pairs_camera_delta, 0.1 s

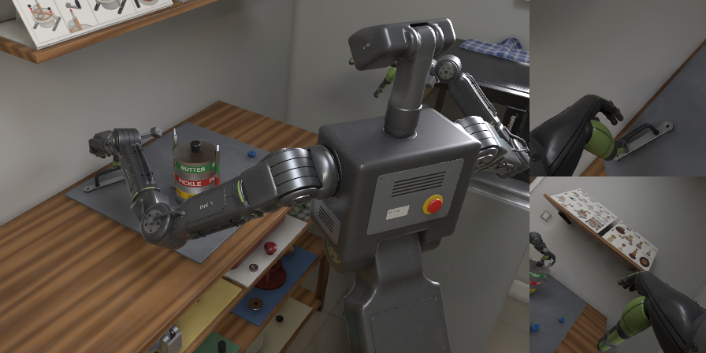R 286 -282 1493, -68 40 61, -62 -76 -19, 96, tips 15 -13 123, 21 105 124, 4 106 125, -13 107 121, -27 101 104. L -448 -49 1521, -26 62 75, 56 72 -40, 32, tips 15 -23 124, 23 -70 125, 6 -70 125, -10 -40 66, -22 -39 59. Base. Camera 933, 5 -83 -56

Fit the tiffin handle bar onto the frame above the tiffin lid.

R: position x=+0 y=+0 z=+0 rotation rx=-0.1 ry=-0.1 rz=+0.1 grip=-1 thumb thumb_x=+0 thumb_y=+0 thumb_z=+0 index index_x=+1 index_y=-1 index_z=+0 middle middle_x=+0 middle_y=+1 middle_z=+0 ring ring_x=+0 ring_y=+0 ring_z=+0 little little_x=-1 little_y=+3 little_z=-2 | L: position x=-2 y=+7 z=+7 rotation rx=-0.1 ry=+0.4 rz=+0.2 grip=+1 thumb thumb_x=+0 thumb_y=+0 thumb_z=+0 index index_x=+1 index_y=+0 index_z=+0 middle middle_x=+0 middle_y=+0 middle_z=+0 ring ring_x=+0 ring_y=+0 ring_z=-1 little little_x=+0 little_y=+0 little_z=+0 | base forward=+0 left=+0 turn_left=+0.0
